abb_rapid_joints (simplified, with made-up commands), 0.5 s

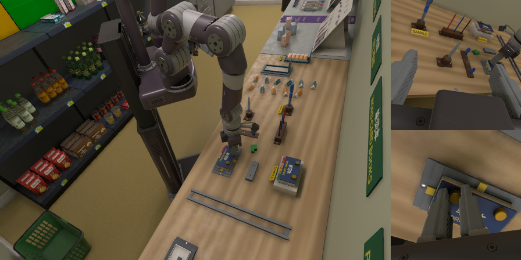R joints 53 31 53 103 4 -7 129, 204 -381 42, -2 1 -100, -10 -100 -1, 15. L joints 26 14 57 124 -86 -74 4, 298 66 258, 41 -87 -29, -81 -49 33, 94. Torso joints 849. Base. Camera 39 -976 813, 3 71 -71, 96 -22 -17
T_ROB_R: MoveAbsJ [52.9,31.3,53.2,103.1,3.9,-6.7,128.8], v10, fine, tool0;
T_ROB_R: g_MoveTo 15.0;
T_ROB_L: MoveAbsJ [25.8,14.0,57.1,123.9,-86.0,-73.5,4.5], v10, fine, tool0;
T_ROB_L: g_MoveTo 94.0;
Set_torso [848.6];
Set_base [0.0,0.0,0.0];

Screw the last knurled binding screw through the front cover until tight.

T_ROB_R: MoveAbsJ [53.1,30.9,54.2,102.2,1.4,-6.5,160.4], v10, fine, tool0;
T_ROB_R: g_MoveTo 0.0;
T_ROB_L: MoveAbsJ [25.8,14.4,57.3,123.6,-85.9,-73.5,4.3], v10, fine, tool0;
Set_torso [850.3];
